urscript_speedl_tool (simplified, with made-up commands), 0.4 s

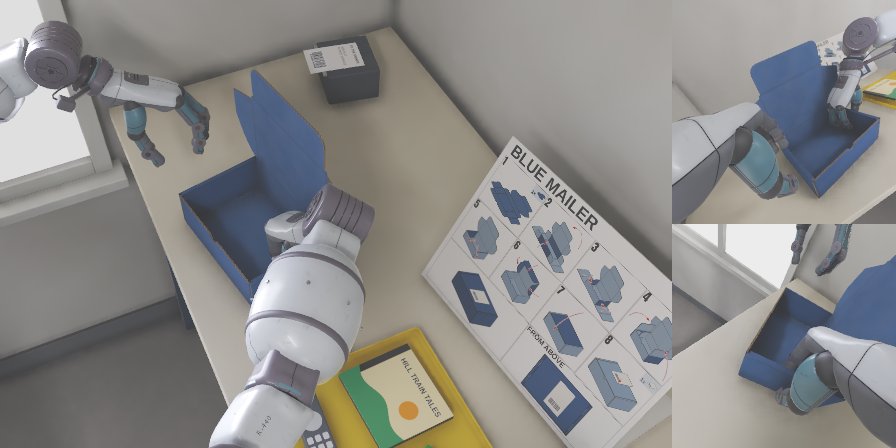R -79 1111 792, -1 99 -11, -52 9 85, 8, tips 20 41 152, 28 68 154, 6 70 155. L -278 986 972, 24 96 -17, -94 18 -29, 51, tips 22 -22 154, 30 -93 155, 6 -93 155. Base. Camera 1141, 0 77 63, 100 0 0

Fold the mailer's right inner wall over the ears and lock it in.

right: speedl(in_tool([0.009, -0.011, -0.128, 0.00, 0.00, 0.00]), a=5)
right: rq_move(203)
right: set_thumb([0.002, -0.027, 0.003])
right: set_index([0.003, 0.036, -0.001])
right: set_middle([0.000, 0.027, -0.001])
left: speedl(in_tool([-0.019, 0.012, -0.005, 0.19, -0.06, -0.56]), a=5)
left: rq_move(145)
left: set_thumb([0.000, 0.000, 0.000])
left: set_index([0.000, 0.000, 0.000])
left: set_middle([0.000, 0.000, 0.000])
set_base([0.000, 0.000, 0.000])
